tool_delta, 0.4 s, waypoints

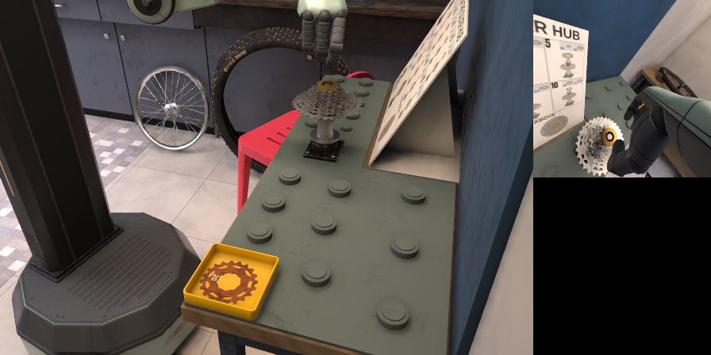R 101 337 853, 0 100 0, 6 0 -100, 28, tips 22 24 129, 22 89 130, 8 52 89, -14 49 79. Camera 530, -1 57 82, 100 3 0

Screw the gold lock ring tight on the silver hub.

R472487456500500480501t500499500i500500500m500500500r500500500
